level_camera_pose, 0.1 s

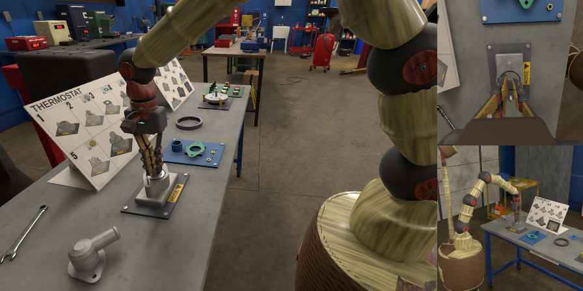R -182 388 545, 1 100 0, 98 0 -18, 11. Camera 1325, 0 50 86, 100 0 0
R455597386501600500598500482011

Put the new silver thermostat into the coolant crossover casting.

R455597386501600500598499482026
